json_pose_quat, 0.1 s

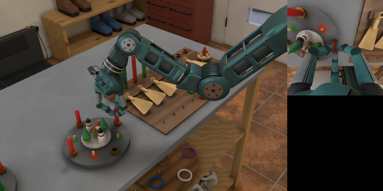R 397 416 79, -1 -2 -100, -26 -97 2, 7, tips 0 -11 152, 11 6 152, -11 6 152. Base. Camera -298 685 690, 70 -38 -60, -51 -86 -5
{"arm": {"position": [0.397, 0.416, 0.079], "rotation": [0.012, 0.991, -0.131, -0.002], "gripper": 0.007, "thumb": [0.000, -0.011, 0.152], "index": [0.011, 0.006, 0.152], "middle": [-0.011, 0.006, 0.152]}, "base": [0.000, 0.000, 0.000]}

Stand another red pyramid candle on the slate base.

{"arm": {"gripper": 0.008, "thumb": [0.000, -0.013, 0.152], "index": [0.012, 0.006, 0.152], "middle": [-0.012, 0.006, 0.152]}}
